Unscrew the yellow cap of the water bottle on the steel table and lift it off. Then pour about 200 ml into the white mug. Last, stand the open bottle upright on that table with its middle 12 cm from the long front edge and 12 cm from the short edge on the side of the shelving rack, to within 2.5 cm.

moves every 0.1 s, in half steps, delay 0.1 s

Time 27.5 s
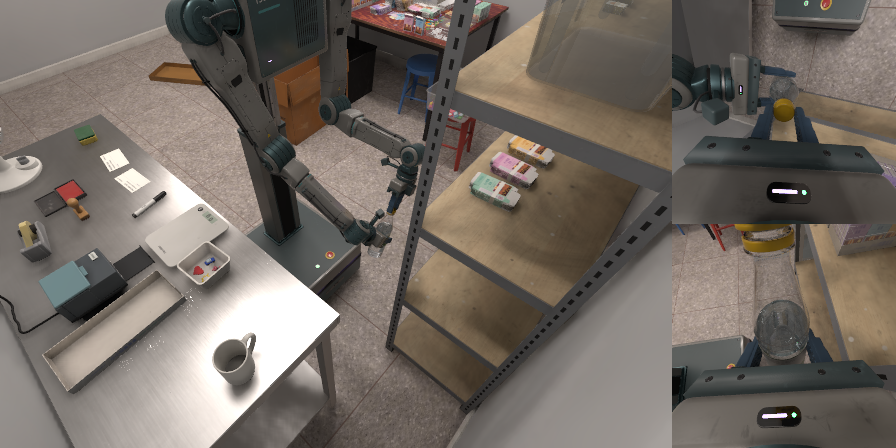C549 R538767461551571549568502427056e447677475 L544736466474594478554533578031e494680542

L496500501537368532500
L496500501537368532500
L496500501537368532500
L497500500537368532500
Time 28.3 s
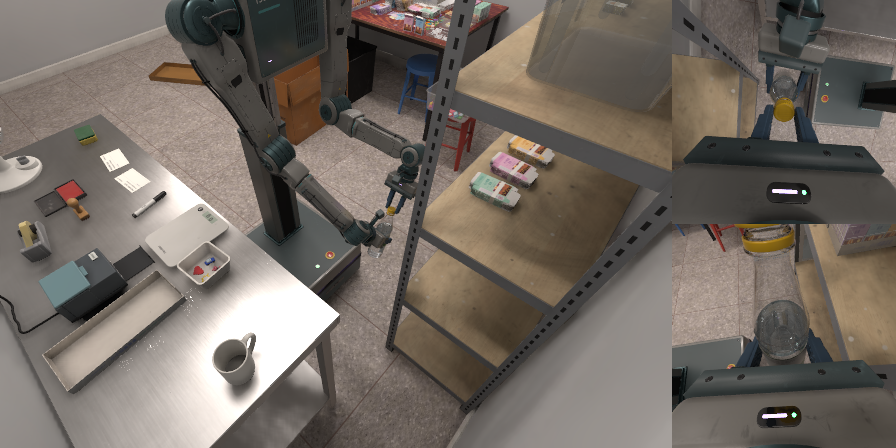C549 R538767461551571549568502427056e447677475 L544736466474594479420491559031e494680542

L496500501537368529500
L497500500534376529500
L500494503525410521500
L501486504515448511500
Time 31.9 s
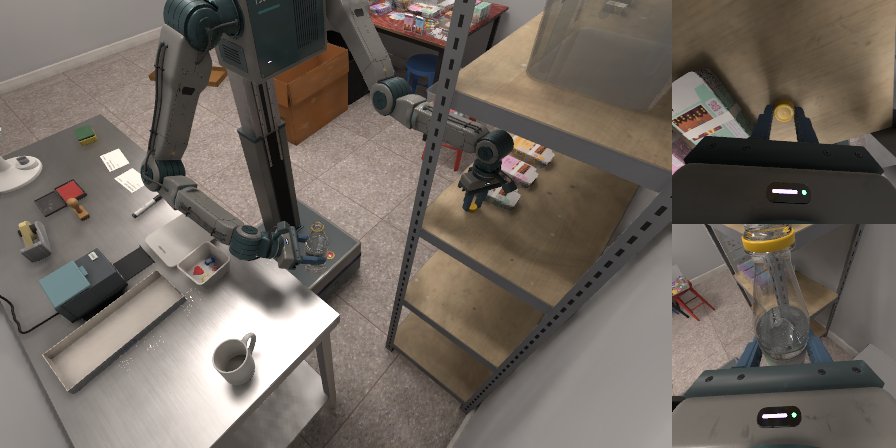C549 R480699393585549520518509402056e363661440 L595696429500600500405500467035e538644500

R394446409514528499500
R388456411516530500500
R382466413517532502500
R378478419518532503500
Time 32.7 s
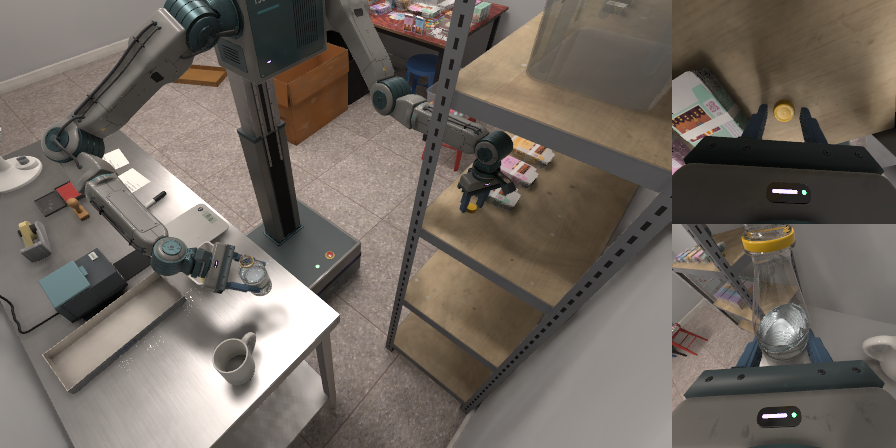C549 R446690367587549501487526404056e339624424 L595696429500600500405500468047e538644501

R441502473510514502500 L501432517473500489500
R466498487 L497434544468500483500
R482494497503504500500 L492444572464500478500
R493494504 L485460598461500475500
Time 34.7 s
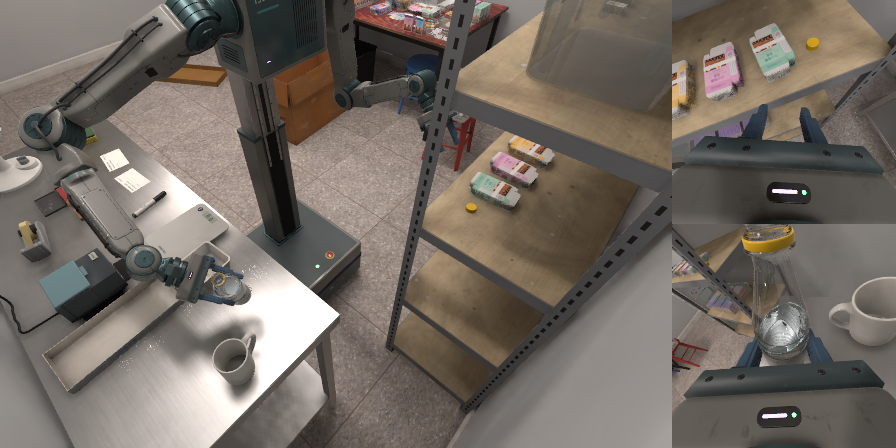C549 R434692360586550496477532408056e336615421 L586680480541568440410520461047e508682572

hold
R499492506 L502498506
hold
R499492508
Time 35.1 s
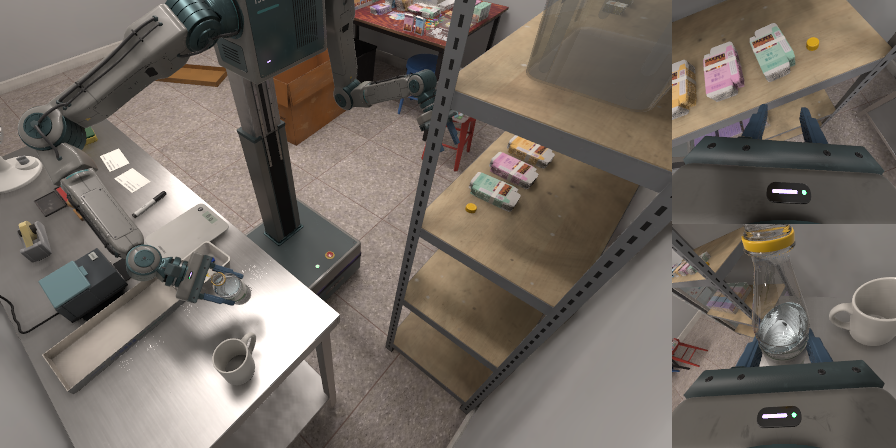C549 R434692361586550496477532408056e336615421 L587680480541568440410520461047e508682573

hold
R499494506
hold
hold
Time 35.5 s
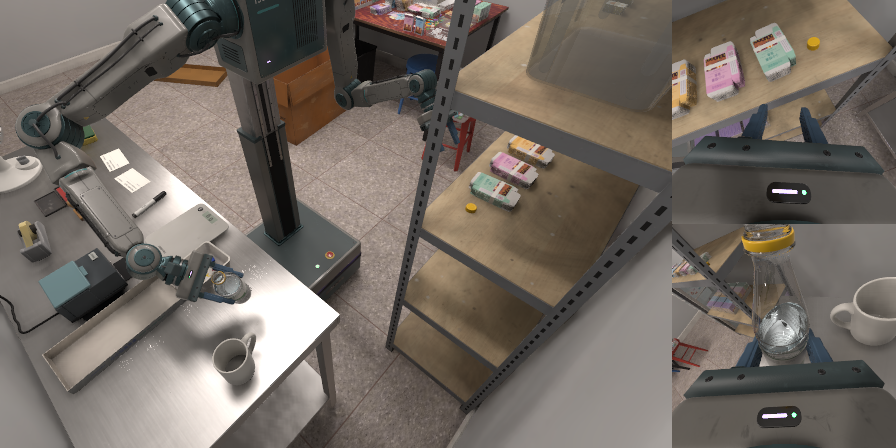C549 R434691361586550496476532408056e336614420 L587680480541568440410520461047e509682573

R500496503506500501500
R499498506513500503500
R499500506523500502500
R498502507531500503500
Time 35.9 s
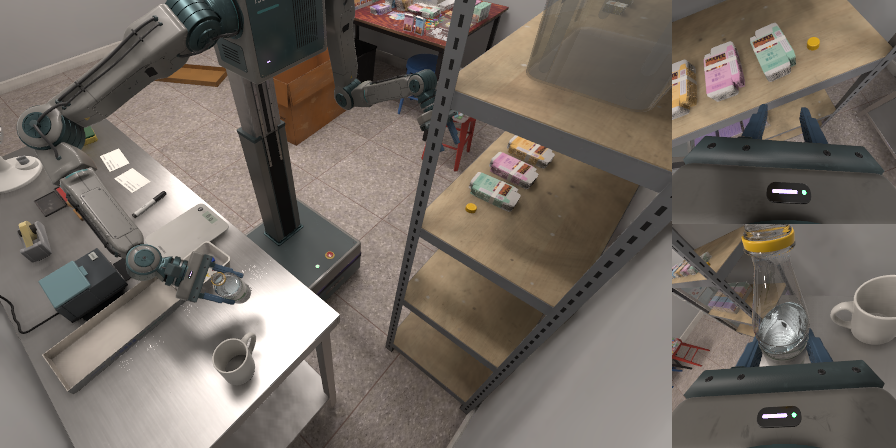C549 R434692361586551497476535409056e336615421 L587680480541568440410520461047e509682573

R498508507539500504500
R499514506545500504500
R500518503548500507500
R500518500549500506500
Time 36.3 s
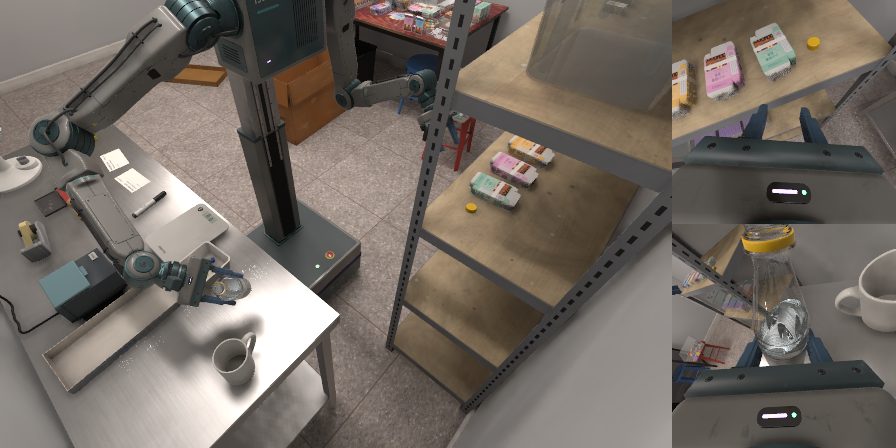C549 R434693362585552507476551418056e339622422 L587680480541568440410520461047e509682573

R502516496550500508500
R502514493549500506500
R504510489549500506500
R504508486549500506500
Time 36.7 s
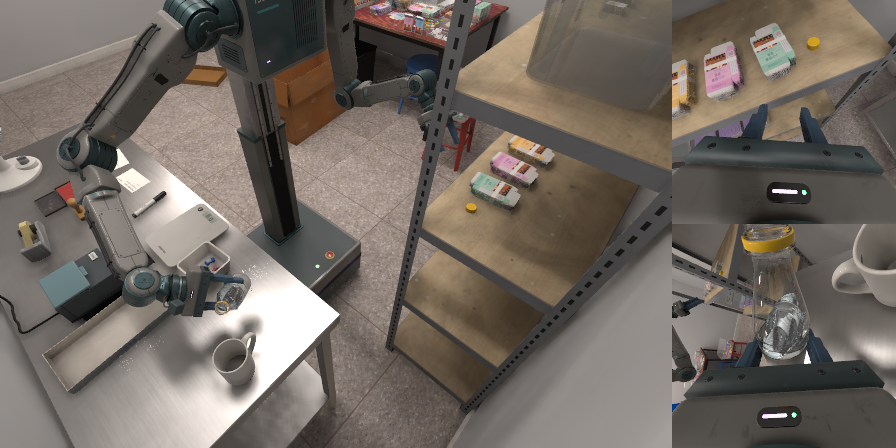C549 R434697360583550524473573438056e350637421 L587680480541568440410520461047e509682573

R502502490549500506500
R501496494549500506500
R500490500546500506500
R501486502544500506500
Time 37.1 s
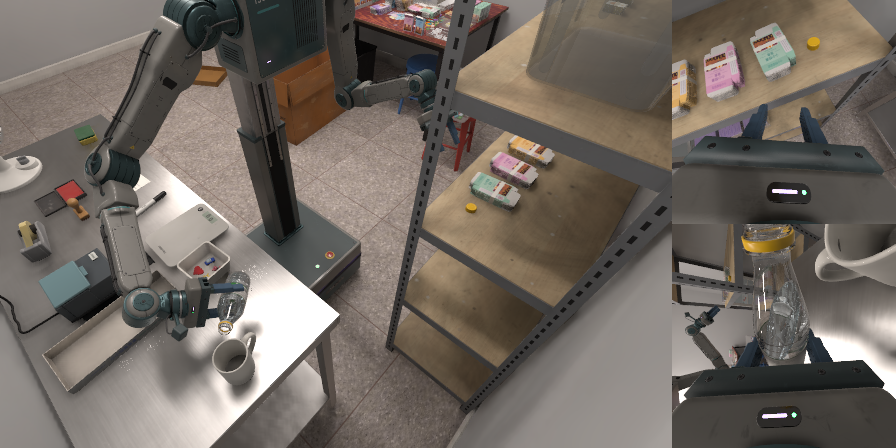C549 R434698358582546536471586457056e358643419 L587680480541568440410520461047e509682573

R501484504537500503500
R501482504529500504500
R499482506523500502500
R499482506518500503500
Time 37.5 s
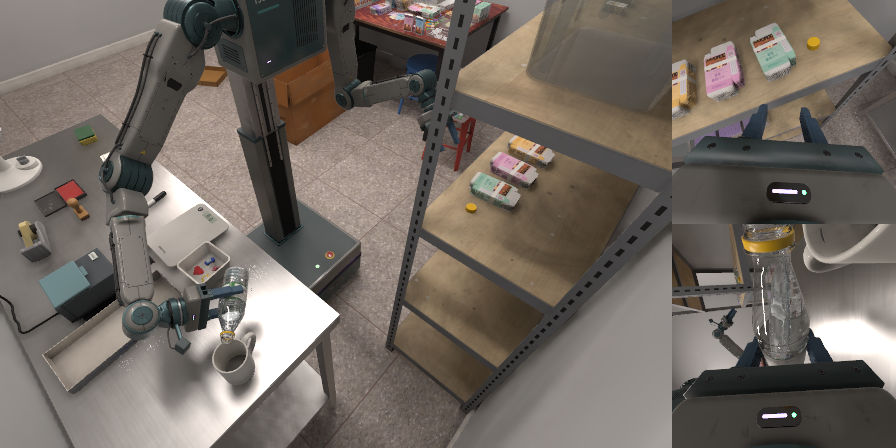C549 R434697358580539545469592477056e366645416 L587680480541568440410520461047e509682573

R499482506517500502500
R499484506514500501500
hold
R500490503506500501500
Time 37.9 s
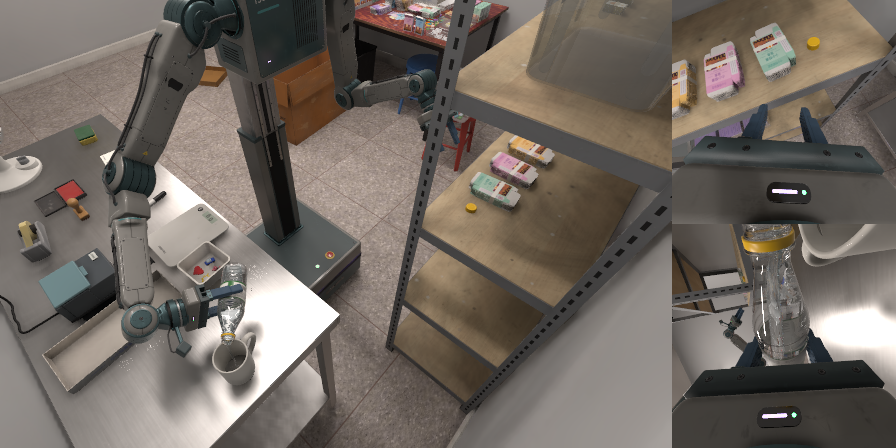C549 R434695359580535549467594487056e368646415 L587680480541568440410520461047e508682573

hold
R500492503504500502500
hold
R499492506503500500500
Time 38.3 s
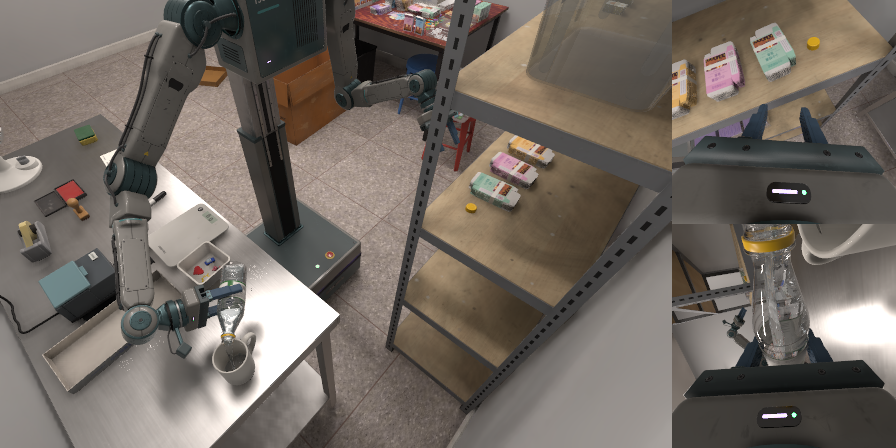C549 R434694359580534550467594489056e368646414 L587680480541568440410520461047e508682573

R498492504503500500500
R498492504504500499500
R500492503
hold
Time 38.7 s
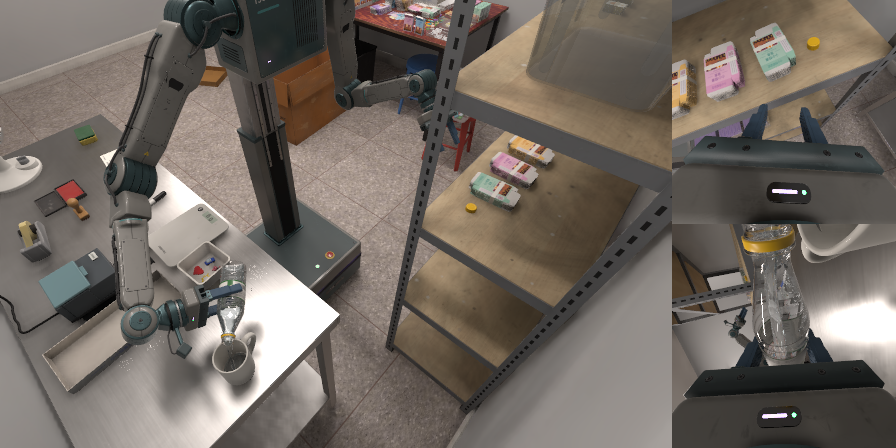C549 R434694359580533551467594491056e369646414 L587680480541568440410520461047e508682573

R501492504503500500500
hold
R500492503503500500500
R500492503503500500500
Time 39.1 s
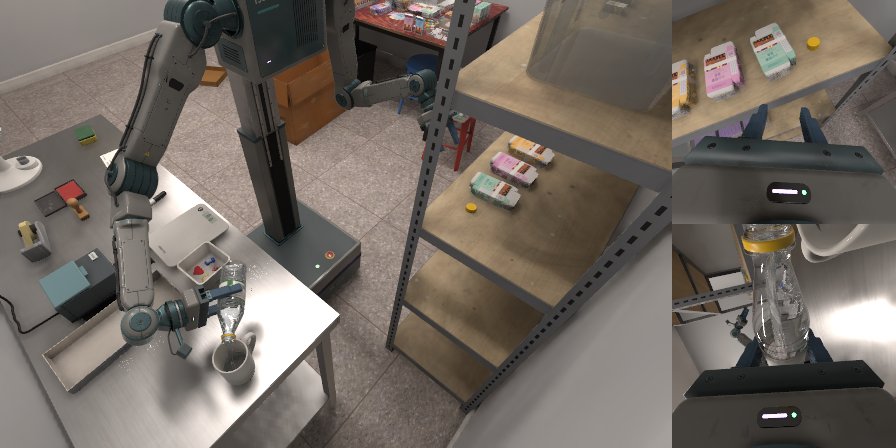C549 R434694359580532551467594492056e369646414 L587680480541568440410520461047e508682573

hold
R500492503503500500500
R500492503
R500492503503500500500
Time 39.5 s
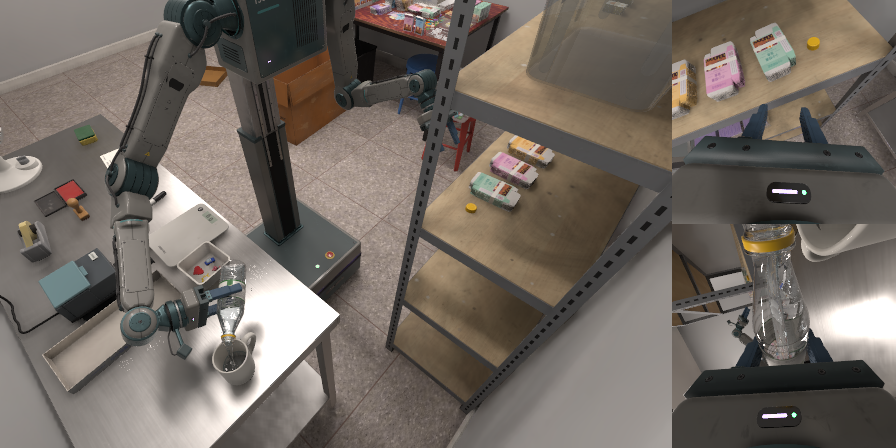C549 R434693359580532551466594494056e370646414 L587680480541568440410520461047e508682573

R500492503
R500492503503500500500
R500492503
R500492503503500500500
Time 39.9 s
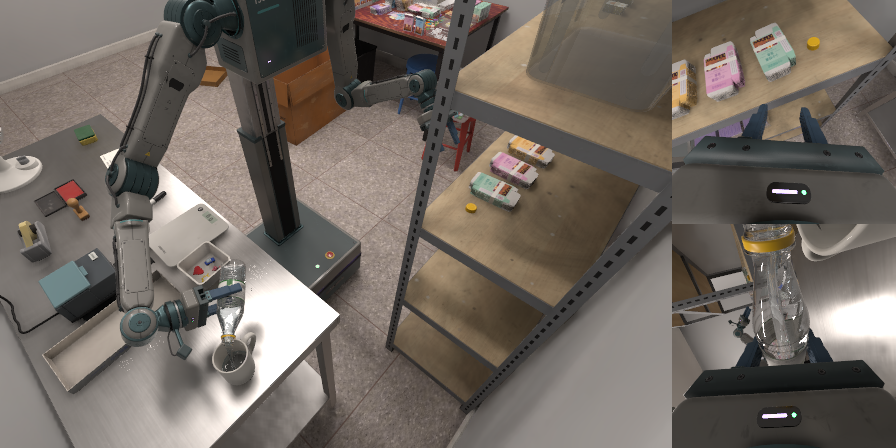C549 R434693359580531552466594495056e370646413 L587680480541568440410520461047e508682573

R501492504
R499492506503500500500
R499492506503500500500
R498492504
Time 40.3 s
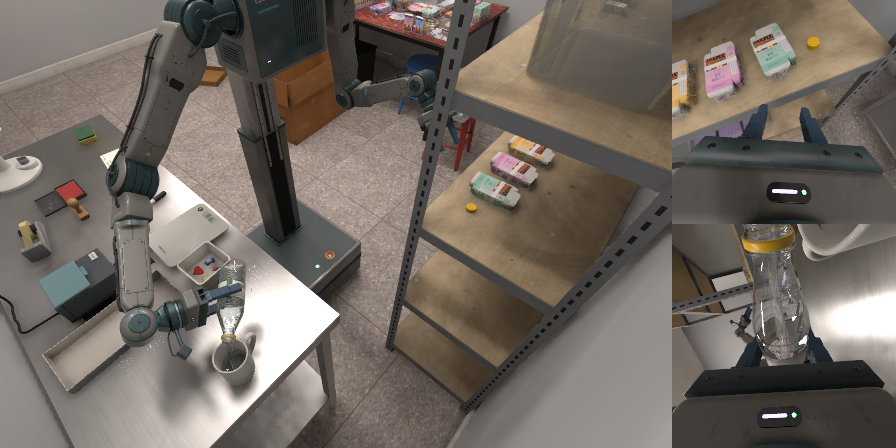C549 R434692359580531552466594496056e370646413 L587680480541568440410520461047e508682573

hold
hold
R500494503
hold
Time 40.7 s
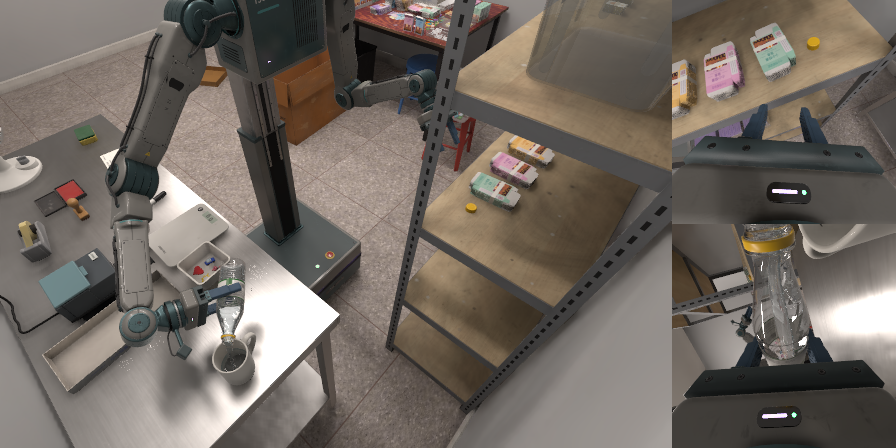C549 R434692359579530553466594497056e370646413 L587680480541568440410520461047e508682573

hold
R500492503503500500500
hold
R500492503503500500500
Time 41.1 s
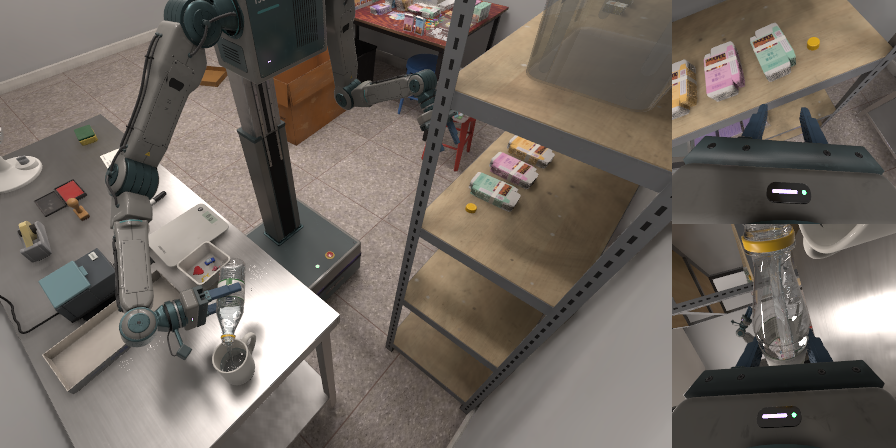C549 R434692359579530553466594498056e370646413 L587680480541568440410520461047e508682573

R500494503503500500500
hold
hold
hold
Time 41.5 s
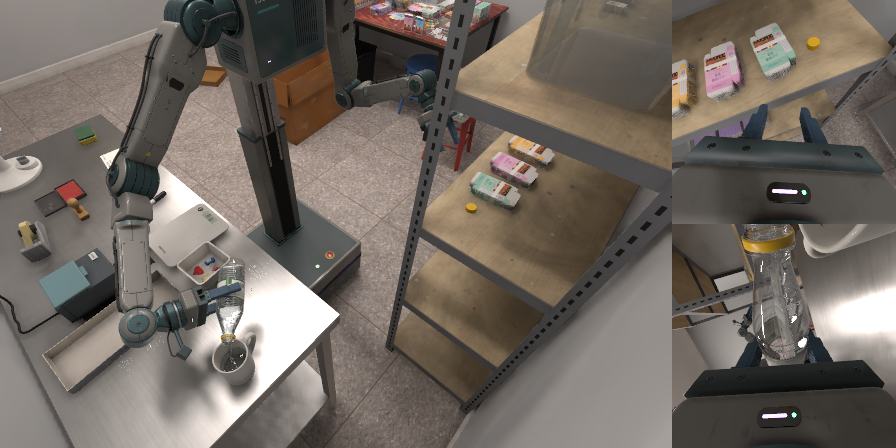C549 R434691358579529553466594499056e371646413 L587680480541568440410520461047e508682573

hold
hold
hold
hold
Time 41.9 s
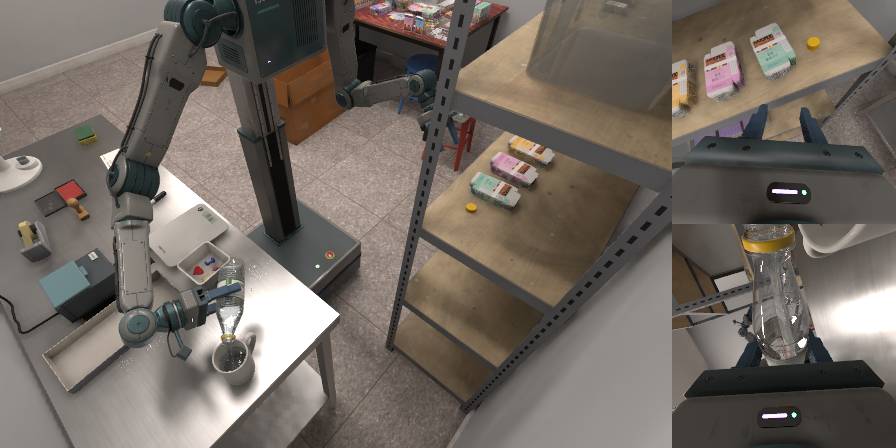C549 R434691358579529553466594500056e371646413 L587680480541568440410520461047e508682573

hold
hold
R501496504497500500500
R501498504492500499500
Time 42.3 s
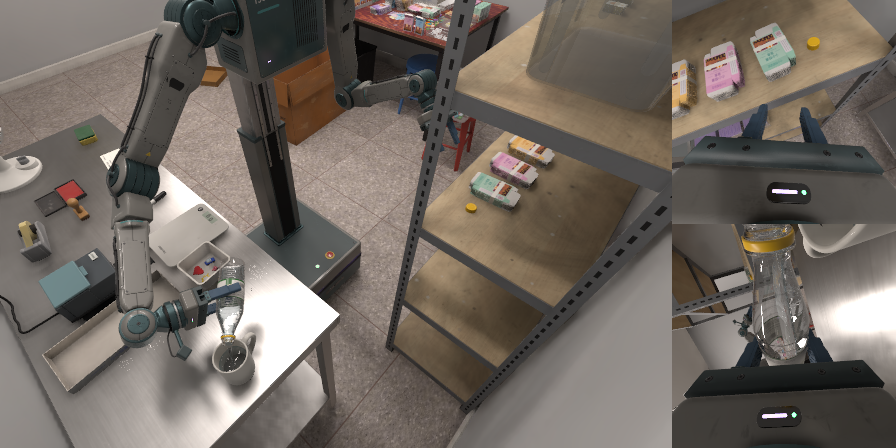C549 R434691358579529553466594500056e371646413 L587680480541568440410520461047e508682573

R500502503483500498500
R498506504473500496500
R500506503465500495500
R501508504458500496500
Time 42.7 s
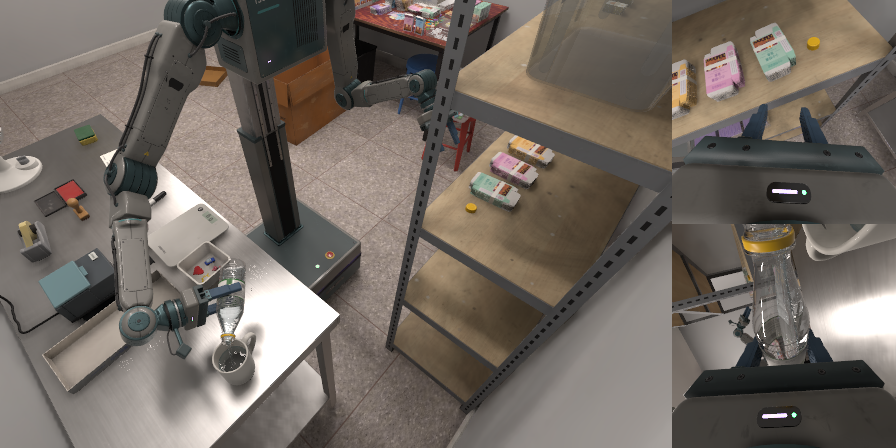C549 R434692358580533551466594492056e368645414 L587680480541568440410520461047e508682573

R504508502453502497500
R508508501452504501500
R513508500451508504500
R520506499451512510500
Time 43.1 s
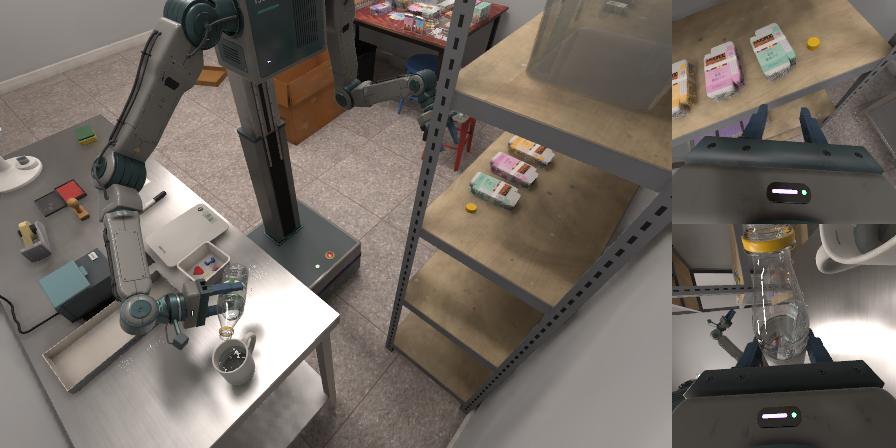C549 R435695358581545539467588467056e358641418 L587680480541568440410520461047e509682573

R524506498453514513500
R527504498456518516500
R529502497457520517500
R529500497457524517500
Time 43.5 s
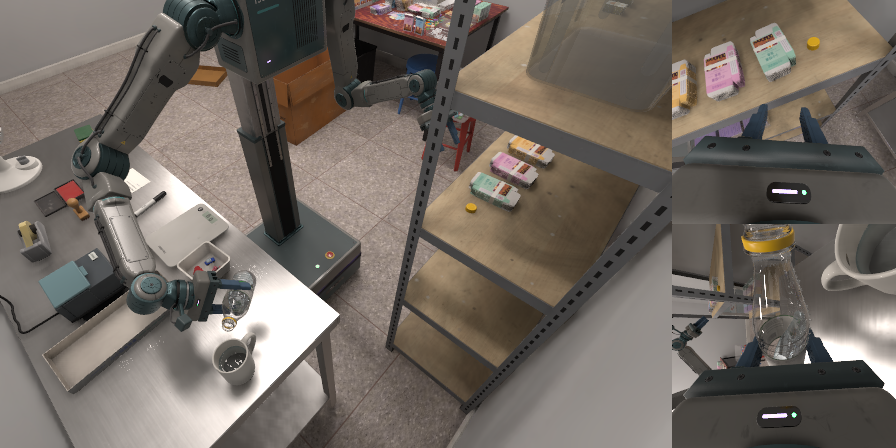C549 R439696357579558519457574448056e349635421 L587680480541568440410520461047e509682573

R529500497457524514500
R529498497457524514500
R529498497459524513500
R529496494459526513500
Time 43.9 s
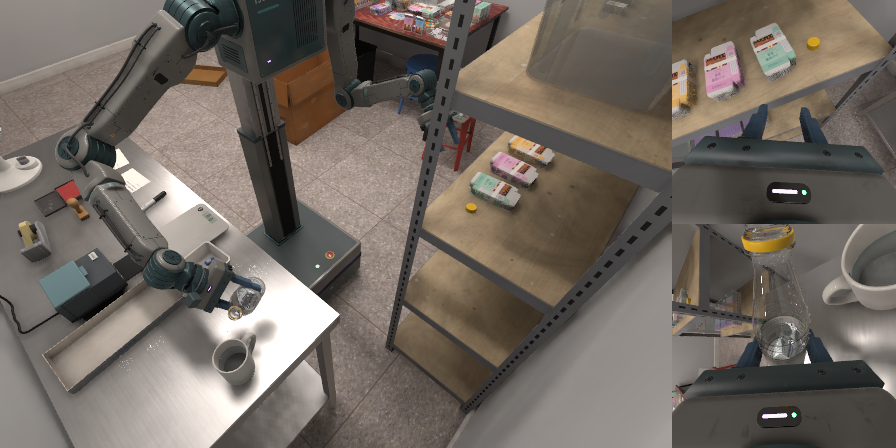C549 R444697356574567493444556439056e344631423 L587680480541568440410520461047e509682573

R530494496458526512500
R530494496458526512500
R529492497456526510500
R527490496458528509500
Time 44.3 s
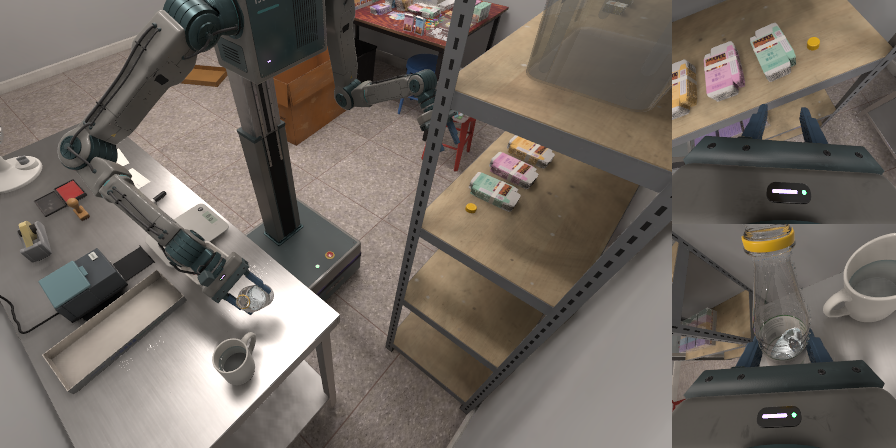C549 R448698355567568470433539437056e344635427 L587680480541568440410520461047e509682573

R525488495457528507500
R525488495457528507500
R522488498455528508500
R519490498457528507500
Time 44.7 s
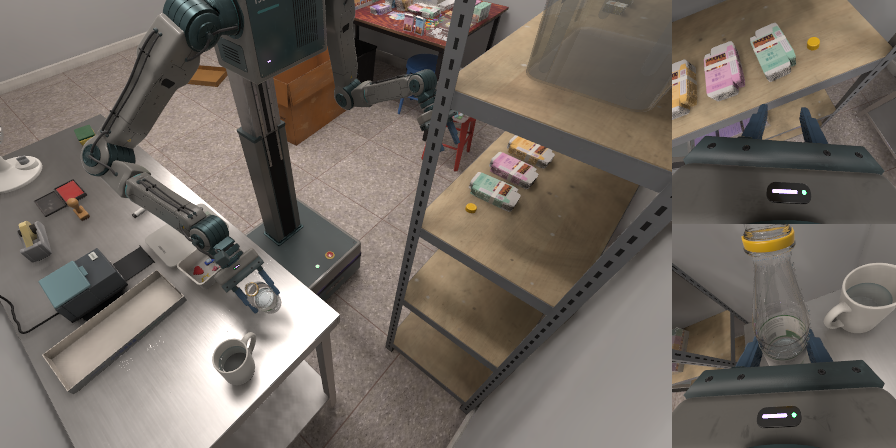C549 R452697354557561446422521441056e348647435 L587680480541568440410520461047e508682573

R517492499458526506500
R514502499464522504500
R513512500471518503500
R508522504481512502500
